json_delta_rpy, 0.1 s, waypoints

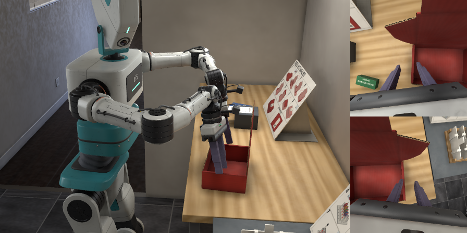R 486 -142 102, 23 -13 -97, -22 -97 7, 39. L 491 117 102, 24 12 -96, 16 -98 -8, 57. Base. Camera 572 -1452 830, -17 91 -38, 98 19 1

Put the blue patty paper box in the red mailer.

{"right": {"position": {"x": -3.9, "y": -0.8, "z": 6.0}, "rotation": {"roll": 7.0, "pitch": -0.6, "yaw": -21.8}, "grip": 0.45}, "left": {"position": {"x": -4.7, "y": 3.2, "z": 6.0}, "rotation": {"roll": -7.5, "pitch": -0.3, "yaw": 22.1}, "grip": 0.48}, "base": {"forward": 0.0, "left": 0.1, "turn_left": 0.0}}
